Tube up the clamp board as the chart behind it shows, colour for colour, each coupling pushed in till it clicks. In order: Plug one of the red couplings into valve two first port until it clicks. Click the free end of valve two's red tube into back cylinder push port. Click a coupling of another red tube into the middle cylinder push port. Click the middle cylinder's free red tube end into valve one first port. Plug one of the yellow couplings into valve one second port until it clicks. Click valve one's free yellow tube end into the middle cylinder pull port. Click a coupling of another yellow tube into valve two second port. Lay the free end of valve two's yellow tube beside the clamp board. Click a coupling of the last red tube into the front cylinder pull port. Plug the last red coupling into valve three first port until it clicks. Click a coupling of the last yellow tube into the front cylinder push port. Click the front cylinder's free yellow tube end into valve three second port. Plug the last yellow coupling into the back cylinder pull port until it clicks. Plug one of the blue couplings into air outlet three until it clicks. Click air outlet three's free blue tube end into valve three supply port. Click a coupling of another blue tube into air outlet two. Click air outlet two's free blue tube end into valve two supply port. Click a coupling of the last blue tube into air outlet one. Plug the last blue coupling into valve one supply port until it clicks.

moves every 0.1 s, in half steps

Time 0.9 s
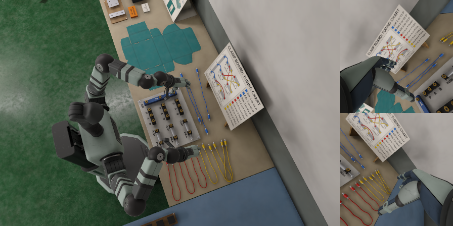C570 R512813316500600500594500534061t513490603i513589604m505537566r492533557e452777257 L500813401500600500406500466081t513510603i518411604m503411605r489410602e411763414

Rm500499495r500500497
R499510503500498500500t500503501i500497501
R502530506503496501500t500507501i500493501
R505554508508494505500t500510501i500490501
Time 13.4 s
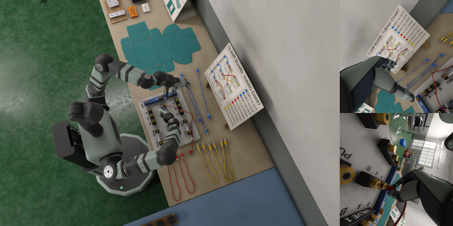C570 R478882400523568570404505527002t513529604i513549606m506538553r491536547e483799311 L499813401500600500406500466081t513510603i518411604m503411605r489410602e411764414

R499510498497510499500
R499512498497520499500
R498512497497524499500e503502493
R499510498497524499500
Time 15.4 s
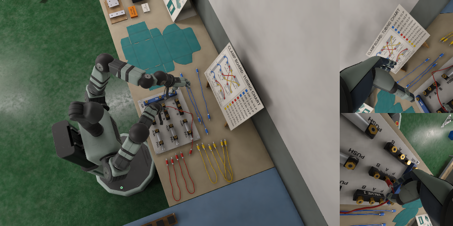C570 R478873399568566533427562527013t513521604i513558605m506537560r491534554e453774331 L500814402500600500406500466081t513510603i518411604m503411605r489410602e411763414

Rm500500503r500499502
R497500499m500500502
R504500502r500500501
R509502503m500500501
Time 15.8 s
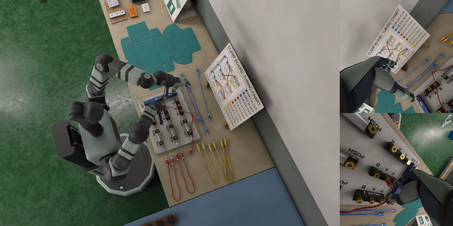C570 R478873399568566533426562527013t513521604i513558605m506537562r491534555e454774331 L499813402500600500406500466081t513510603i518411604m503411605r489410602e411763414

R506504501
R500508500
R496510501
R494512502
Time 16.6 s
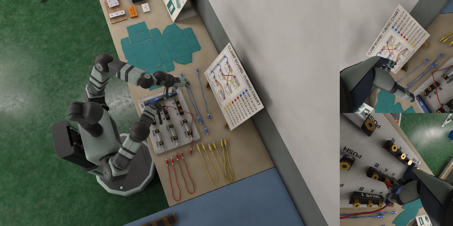C570 R477876401568565533427562528008t512521604i514547602m506537562r491534556e454776334 L499813401500600500406500466081t513510603i518411604m503411605r489410602e411763414

R499516498i498515504
R499516496i498518504
R501516494i498521504
R501518494i498523504
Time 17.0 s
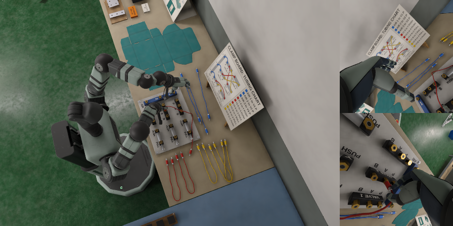C570 R476877401568565534427562528008t512521604i514546602m506537562r491534556e454777334 L499813401500600500406500466081t513510603i518411604m503411605r489410602e411763414

R502520496i497526504
R504522495i497528504
R503524493i497531504
R505524492i497533504
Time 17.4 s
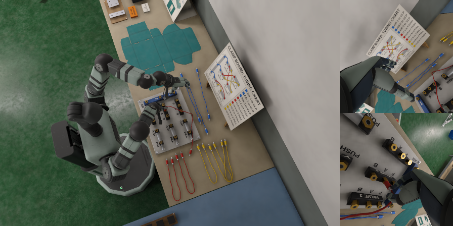C570 R476878401568565534427562528008t512521604i514548603m506537562r491534556e454777335 L499813401500600500406500466081t513510603i518411604m503411605r489410602e411764414

Ri497535503
Ri498535502
Ri498536501
Ri498537501
R500518493i498538500e511510502
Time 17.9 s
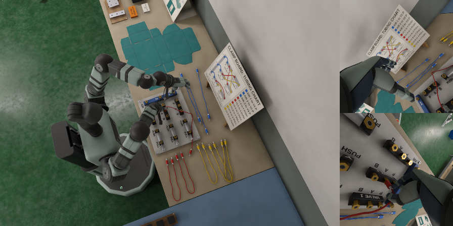C570 R477877401568565534427562528009t512521604i514549603m506537562r491534556e455777335 L499813401500600500406500466081t513510603i518411604m503411605r489410602e411764414

R494496483498500501500i498539500
R486470468501500502500i499539499
R491442453508508505500i500505500
R500428433512516511500i501478501
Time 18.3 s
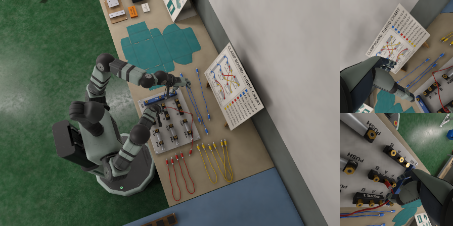C570 R476871395567566533426560531027t512521604i512585604m506537562r491534556e454772326 L500814402500600500406500466081t513510603i518411604m503411605r489410602e411764414

R521444412518528520500i501473501
R541470402523538528500i501481499
R547486407526544533500
R541494421527546535500i500497500
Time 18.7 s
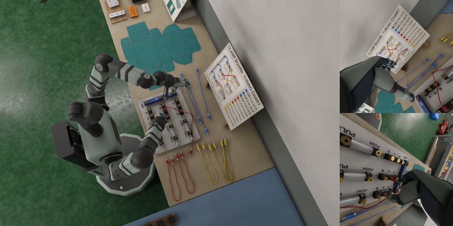C570 R481864377563572529427542555014t512521604i513559605m506537562r491534556e461769299 L499813401500600500406500466081t513510603i518411604m503411605r489410602e411763414

R534496435525546534500
R528496441525548534500
R524496446526548536500e515544402
R525496450524546537500e509546411
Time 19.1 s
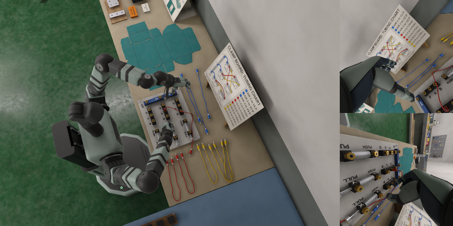C570 R489864362551582524446510584013t512521604i513558605m506537562r491534556e465777276 L500813401500600500406500466081t513510603i518411604m503411605r489410602e411763414

R526496452523548535500e501544421
R525496455523548535500
R522498457523546535500
R520498458523548535500
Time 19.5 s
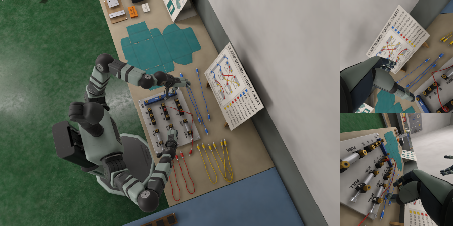C570 R494864350533591525485479597013t512521604i513558605m506537562r491534556e464786259 L500813401500600500406500466081t513510603i518411604m503411605r489410602e411763414

R521496460523548535500
R521496460523548535500
R520498458523548535500
R519500459521544532500
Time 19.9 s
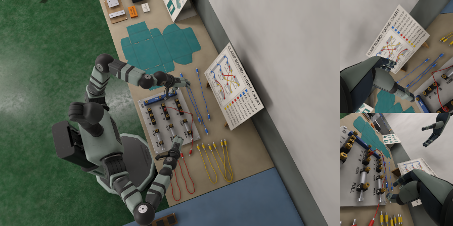C570 R498864342520593531523465591013t512521604i513558605m506537562r491534556e459796246 L500813401500600500406500466081t513510603i518411604m503411605r489410602e411763414

R511498476513526520500
R501498494504510507500
hold
hold
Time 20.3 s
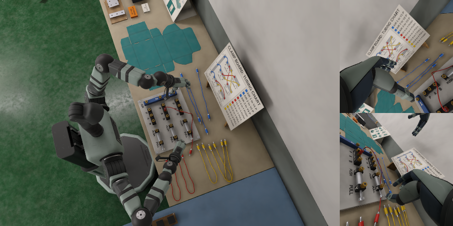C570 R500864338514592536542462582013t512521604i513558605m506537562r491534556e457799242 L500813401500600500406500466081t513510603i518411604m503411605r489410602e411763414

hold
hold
hold
hold
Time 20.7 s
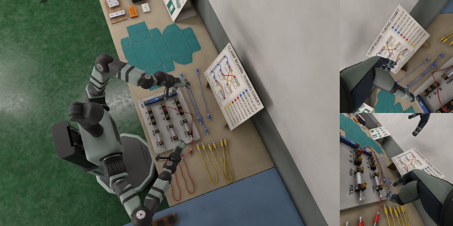C570 R500864338514592536542462582013t512521604i513558605m506537562r491534556e457799242 L500813401500600500406500466081t513510603i518411604m503411605r489410602e411763414

hold
B500504500
B502516500
R495498503 B504532500
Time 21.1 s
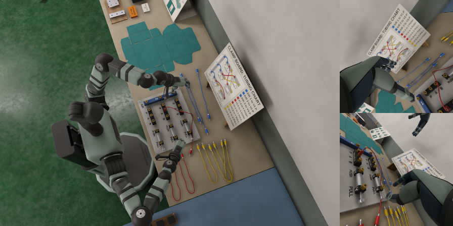C570 R500864339514592536542461582013t512521604i513558605m506537562r491534556e456799245 L499813402500600501406500466081t513510603i518411604m503411605r489410602e410763417

R495498510497500499500 B505545500
B506551500
B506550501
B504541500
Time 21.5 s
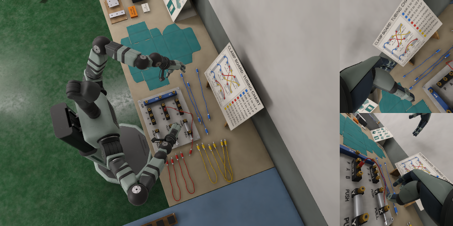C570 R494864365514593534542463583013t512521604i513558605m506537562r491534556e452798266 L493814429500600499406500466081t513510603i518411604m503411605r489410602e405764438

R501500487 B503527500
hold
hold
hold
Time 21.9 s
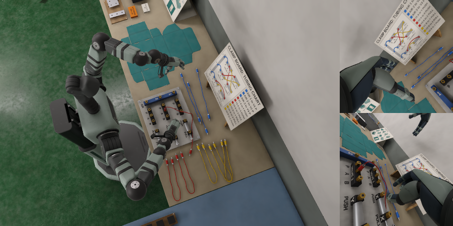C570 R493864367514592535542462582013t512521604i513558605m506537562r491534556e450799272 L493813430500600500406500466081t513510603i518411604m503411605r489410602e404763444

hold
hold
hold
hold
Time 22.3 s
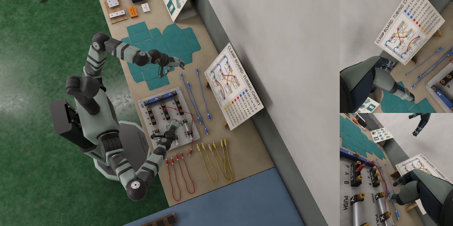C570 R493864368514593535542462583013t512521604i513558605m506537562r491534556e450798272 L492813431500600500406500466081t513510603i518411604m503411605r489410602e403763444

hold
hold
hold
R508498483510522515500
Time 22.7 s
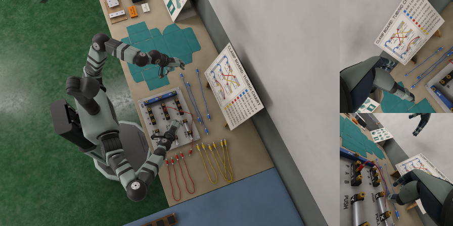C570 R493864367514592536544462581013t512521604i513558605m506537562r491534556e450798272 L493813430500600500406500466081t513510603i518411604m503411605r489410602e404763444

R516498466519540528500
R513498465518536524500
R508498476512524514500
R506500487508518512500e491540479
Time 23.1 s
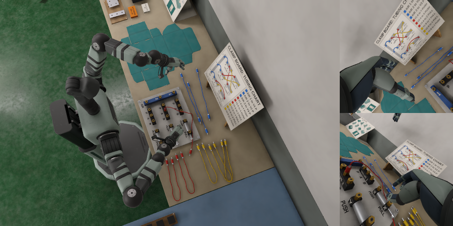C570 R496864361508589544568462563013t512521604i513558605m506537562r491534556e445805265 L492813430500600500406500466081t513510603i518411604m503411605r489410602e404763444

R505500490507518510500e491600468
R507498481507518510500e488618470
R510498472510524515500
R514498462515534519500e480592491
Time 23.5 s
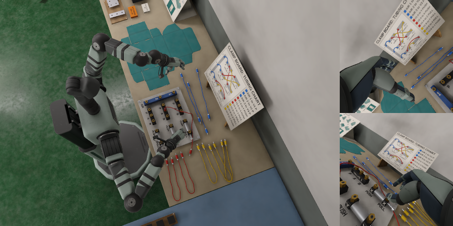C570 R499864357507587550581466548013t512521604i513558605m506537562r491534556e442826260 L493813430500600500406500466081t513510603i518411604m503411605r489410602e404763444

R518502455518544524500e476586492
R523506444521550529500e471556493
R526510438523554528500e467532490
R527520432524554525500e464528492
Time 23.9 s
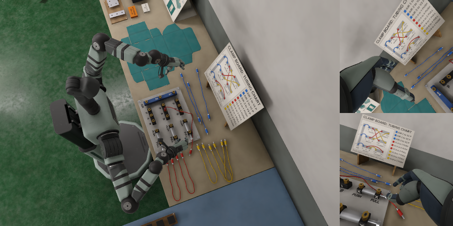C570 R503865346510580559597478514013t512521604i513558605m506537562r491534556e436841258 L492814431500600500406500466081t513510603i518411604m503411605r489410602e404764444

R530538428523554524500e463538495
R531562430521552522500e462548501
R529576438518546517500
R522574453512534511500
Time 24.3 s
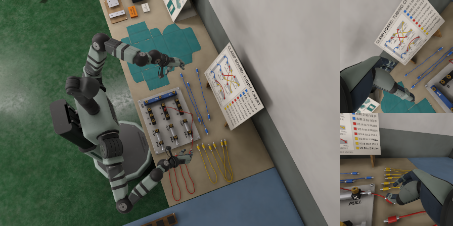C570 R510878331521572566596495474013t512521604i513558605m506537562r491534556e427851258 L492813431500600500406500466081t513510603i518411604m503411605r489410602e404763444

R513566468507522507500
R506550484502512503500
R501532494
R500512500
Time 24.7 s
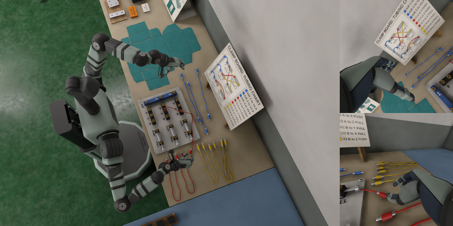C570 R513890326526571565593500463013t512521604i513558605m506537562r491534556e423856259 L492813431500600500406500466081t513510603i518411604m503411605r489410602e404763444

hold
hold
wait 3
R497496502
R498496504e501506502
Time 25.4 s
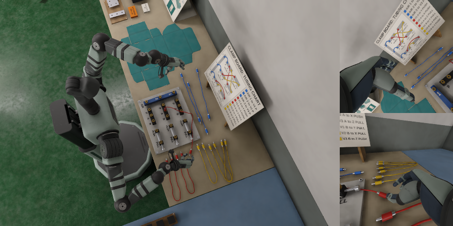C570 R513890326526571565593500463013t512521604i513558605m506537562r491534556e423856259 L492813431500600500406500466081t513510603i518411604m503411605r489410602e404763444

hold
hold
hold
R503510515502498499500
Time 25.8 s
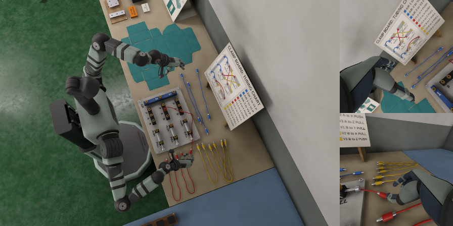C570 R513890327526571565593500464013t512521604i513558605m506537562r491534556e423857259 L492813431500600500406500466081t513510603i518411604m503411605r489410602e404763444

R508524531502496499500
R511536531500496500500
R507542522500496500500
R503538512
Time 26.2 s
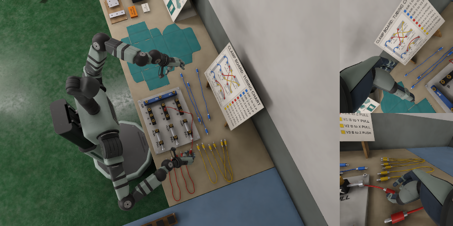C570 R515897333524571567594500466013t512521604i513558605m506537562r491534556e427859261 L493814431500600500406500466081t513510603i518411604m503411605r489410602e404763444

R498528504e493528512
R496514501e493520507
R496508501e498508504
Rt499505499i500493499r500500499e501504502
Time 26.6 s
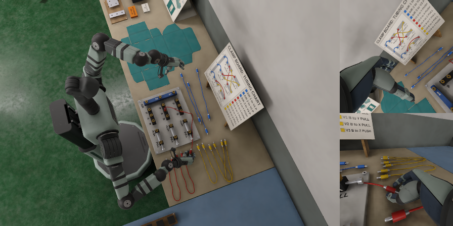C570 R515900333524570567594499467013t514522604i513558605m506537562r491534556e426862262 L492813431500600500406500466081t513510603i518411604m503411605r489410602e404763444

Rt500514497i502485496m500500497r500500497
Rt501521493i503478492
Rt500516495i502483494
R496502501t498508498i500493498m500500497r500500498
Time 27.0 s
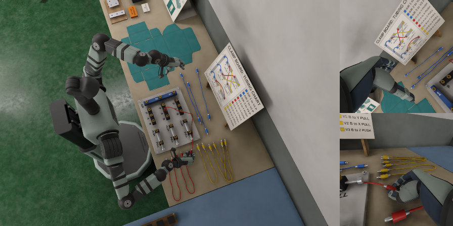C570 R515901333524570567594500467002t515529603i514550604m506537560r491534553e427862262 L492813431500600500406500466081t513510603i518411604m503411605r489410602e404764444

Rt498507498r500500498
Rm500500497r500500498
Rm500500497r500500498
Rt499509497i501492497r500500498
hold
Rm500500498r500501498
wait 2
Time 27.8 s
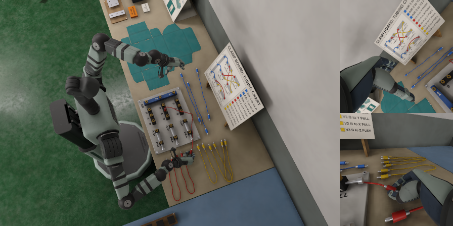C570 R515901333524570567594500467003t515528603i513550604m506537554r491535548e427862262 L492813431500600500406500466081t513510603i518411604m503411605r489410602e404764444

R496482501m500501499r500501499
R495456503497498499500
R495426515492490491500t500507498i501493498r500501499e528438481
R493408526485480484500t500503500i501497500e541404478
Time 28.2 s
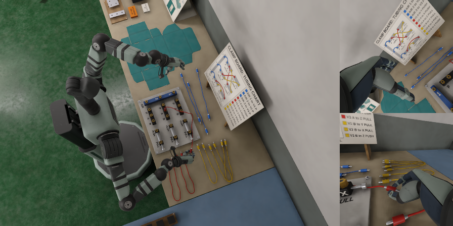C570 R515892334524572566595497470003t513528603i513550604m506538553r491536547e430855260 L493813430500600500406500466081t513510603i518411604m503411605r489410602e404764444

R491408537475468476500t500502500i500498500e542396484
R490416543468460469500m500500501r500500501e533418493
R491430537465458465500t500504499i500496499e521452499
R492444532465458465500t500505499i501495499e514470500
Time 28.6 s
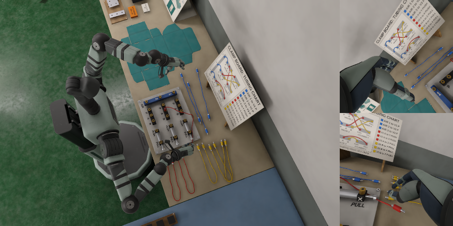C570 R514874342524580555596472500001t513530603i513549604m506538554r491536548e437838258 L492814431500600500406500466081t513510603i518411604m503411605r489410602e404764444

R493454529465458465500t500505499i501495499e514474503
R493466526471464471500t499498501i499503501m499499509r500498508e514478507
R496482512486482485500t499499502i499501502e508490505
Rt499500502e502496499
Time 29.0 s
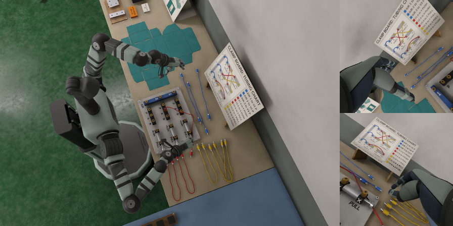C570 R514868346527585545585457529000t513531604i513548605m505536560r492534554e439834258 L492813431500600500406500466081t513510603i518411604m503411605r489410602e404763444

R497500499t500503501i500497501r500500502
Rt500505500i501495500
Rt500503499
Rt500508497i501492497m500500499r500500499
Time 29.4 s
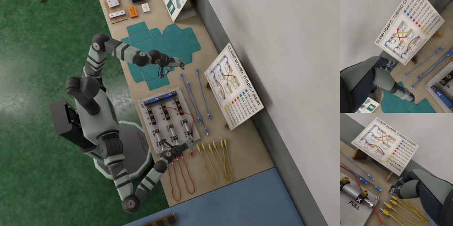C570 R514868346527585545585457529000t513534605i514545606m505537563r492534556e439834258 L492813431500600500406500466081t513510603i518411604m503411605r489410602e404764444

Rt501513496i502487495m500500497r500500497 Li499500500m500508500r500503501
Rt501515495i502486494 Li497500500m500529494r500520500
Rm500500497 Li496500500m501547476r501549484
Rt502513495i503487495m500500497r500500498 Li496500500m502543464r502552463
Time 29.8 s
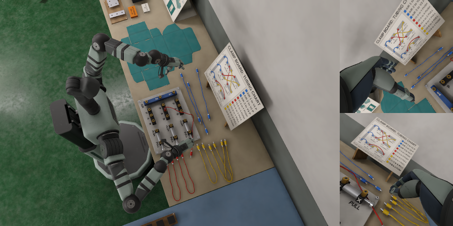C570 R514868346527585545585457529000t512537604i514544605m505537560r492534553e439834258 L492813431500600500406500466073t513510603i515411604m503439599r489432602e404764444

Rt502512495i502488495r500500498 Lm502525466r502535457
Ri501488495m500500497r500500498
Rt502508496i497492496r500500498
Rt504507496i500492496m500500497r500500498 Lm500500495r500500495
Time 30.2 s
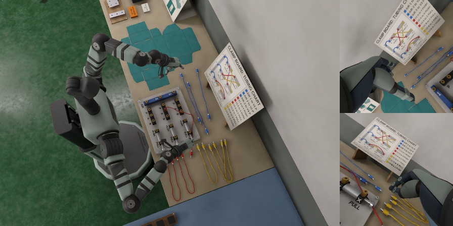C570 R514868346527585545586457529000t509542602i518538604m505537556r492534551e439834258 L492813431500600500406500466060t513511603i513412604m505464566r491467559e404764444

R499492498497498499500t503500499i498499499r500500498 L497504499t500498501i500503501r500499496
R501476487493496500500t503497501i498503501m500500498r500501498 L500516488498504501500t500495501i500506501
R504458473486492500500t503497501m501500500r500501499 L503532479497506502500t500491501i500509501
R509440458472486501500t503498501i499502501m500500501r500501501 L506548470497510502500t500489501i500510500
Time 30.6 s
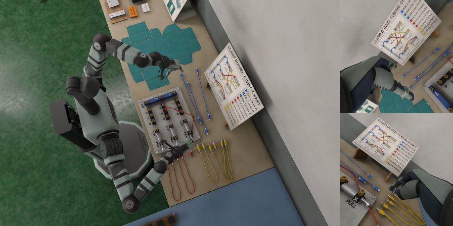C570 R514865344526587542585458533000t508540602i516539604m505537554r492535549e439834258 L493816429499600499405499467055t513508604i513418606m505463562r491466556e405765444

R516432447459478503500i500502501m500500502 L506558462495514503500t500490501i500507499
R519440438451472508500t504498500m500500502r500500502 L506558462493518504500
R520458428449468514500t503498500 L506550470493518504500t500495499i500504499
R522474414455468520500i501502501 L504540476492516503500t500493499i500506500
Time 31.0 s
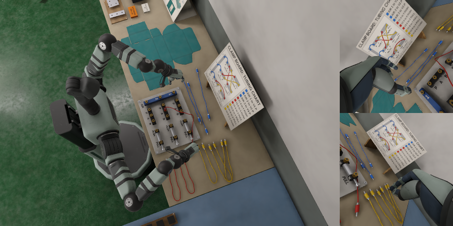C570 R518851328515598514576480561000t508539601i516540604m505537556r492535550e444819261 L495830420495600496402495480039t513496605i513428606m505463562r491466556e411768446

R524490405468472521500e527444527 L501528483492512503500t500492499i500509500
R520500410482480516500 L499514491t500491500i500511500
R516512425492488510500 Lt500491500i500511500
R511520447496494505500 Lt500490500i500505500
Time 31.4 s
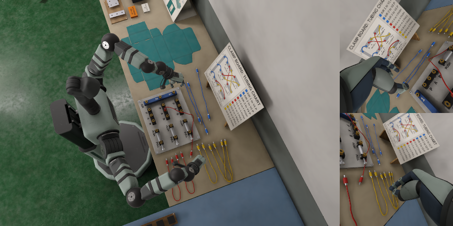C570 R522851310502600501567498574000t508539601i517540605m505537557r492535550e448811265 L496834418494600493401493485025t513488605i513437606m505463562r491466556e412770448

R505524471498496501500 Lt500500499i500503499
R501512490 Lt501485497i502517495m500500499r500500499
L497498502t499499500i499502500m500500501r500501500
Lt499497501m500500501r500501500
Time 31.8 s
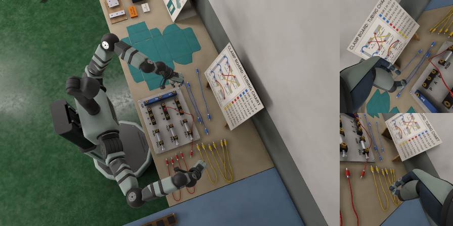C570 R524855304500600500565500576000t508539601i517540605m505537557r492535550e448812265 L496833417494600493401493485010t513478604i514449604m505463562r491466555e412770448

Lm500500501
hold
Lr500499500
Rt502498501 L497498502i500499500
L495498503
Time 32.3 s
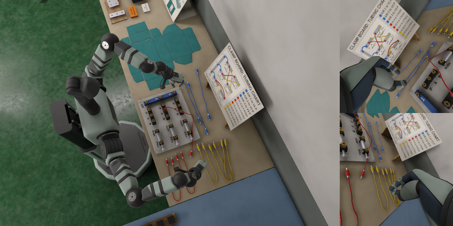C570 R524855304501600500565500576000t508539601i517540605m505537557r492535550e448812265 L496833417494600493401493485013t512479605i512444605m505463563r491466555e412770448

hold
hold
hold
B500499500
B500493500
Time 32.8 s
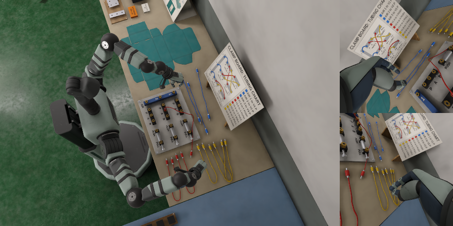C570 R524855304501600500565500576000t508539601i517540605m505537557r492535550e448812265 L495833418494600492401493485013t512479605i513443605m505463563r491466555e412770448

B499482500
B499470500
B499460500
Rt502498500 B499453500
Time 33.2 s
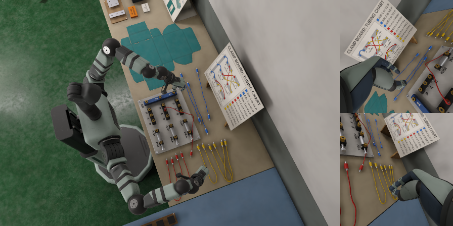C570 R526854297501600499565500576000t508539601i517540605m505537557r492535550e451812254 L498833410494600492401493485013t512479605i513443605m505463563r491466555e416770437

B498448500
B498446500
B498445500
B499447500
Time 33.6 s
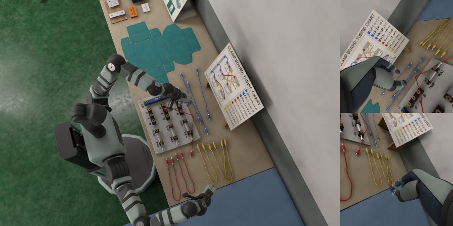C570 R535855271501600500565500576000t508538601i517540605m505537557r492535550e459812231 L506833384494600493401493485013t512479605i513443605m505463563r491466555e423770415

B499452500
B499459500
Rt502500501 B499467500
B499478500
